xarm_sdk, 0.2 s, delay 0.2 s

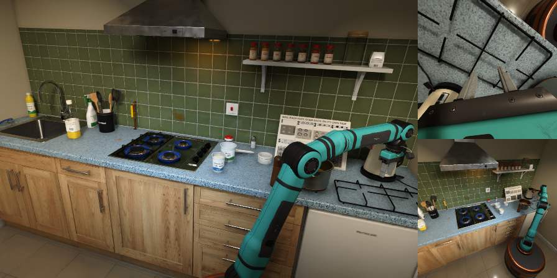R 703 -383 135, 0 1 -100, -89 46 0, 47. Base. Camera -736 -373 720, 75 55 -36, 60 -80 3
arm.set_servo_cartesian([703.3, -382.8, 134.7, 179.8, 0.5, -117.2])
arm.set_gripper_position(360)
base.move(0.0, 0.0, 0.0)

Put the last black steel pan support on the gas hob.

arm.set_servo_cartesian([682.9, -417.6, 112.7, 180.1, -0.1, -116.7])
